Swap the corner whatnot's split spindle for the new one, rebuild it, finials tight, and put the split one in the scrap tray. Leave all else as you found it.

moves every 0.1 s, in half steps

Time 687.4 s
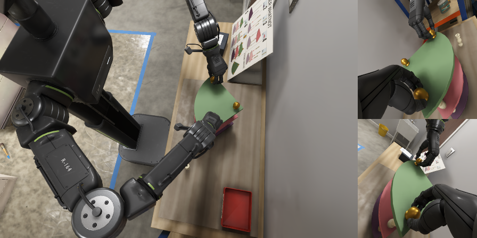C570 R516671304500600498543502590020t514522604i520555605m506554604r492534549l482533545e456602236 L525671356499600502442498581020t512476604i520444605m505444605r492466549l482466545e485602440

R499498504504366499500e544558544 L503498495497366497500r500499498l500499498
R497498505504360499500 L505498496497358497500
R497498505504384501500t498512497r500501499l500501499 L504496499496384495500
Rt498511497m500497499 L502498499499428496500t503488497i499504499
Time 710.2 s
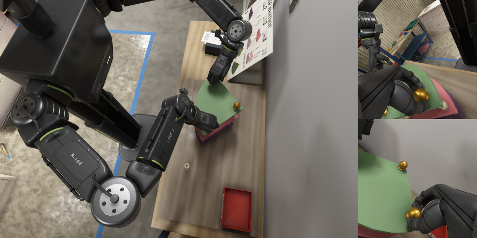C570 R516670305500600500599500484020t513524604i520556605m505557605r491536547l482535543e461605241 L527670356500600500562500579024t512479604i520443605m505443606r491466556l482467550e493612425

Lt500496500i500500501
R499498496500496500500 L499498498500496500500t500496500i500499500
R499498496500460500500 L498500499500460500500t500498499i499503499m500505498e491488527
R499500496498414501500 L497500497500414500500t501494498i499506498m500507498r500500498l500500499
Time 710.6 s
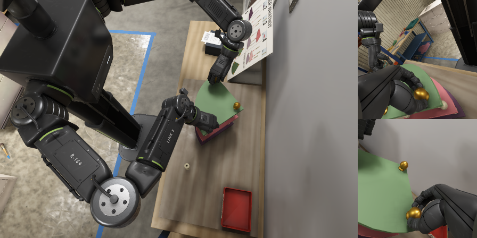C570 R516670305500600500599500488020t513524604i519556605m505557605r491536547l482535543e461605241 L527670356500600500558500581022t513477605i520443606m505443606r492466555l482467550e492612425

R499500496498378501500 L497498497502378499500t501490497i499508498m500509497l501500498
R499500496500362500500e464460469 L499496496499362498500m500507498r500500497e464454572
R501498496501366498500 L498496494498366499500m500505498l501500498
R505498495503378497500t497509497 L498496494496376499500r500500498l501500498
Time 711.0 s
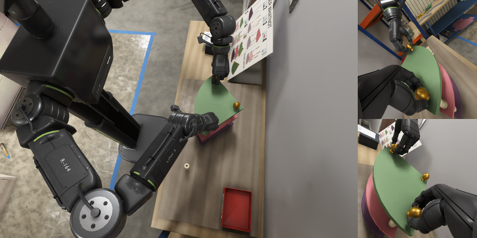C570 R515670305498600498584503554020t513525604i520556605m505557605r491536547l482535543e455600235 L527670356500600503493497600020t513477604i520444605m506446605r492466553l482467548e487605437

R507498494503386495500e502524499 L498496494496386499500t500489497m499503499r500500498e489454513
R505498495503386497500e510560506 L498496494496386501500r500500498l500500498e497476503
R503498497504380499500 L498498494498382501500
R502498499504370501500 L503496495498372499500t502489497r500500498l500500498
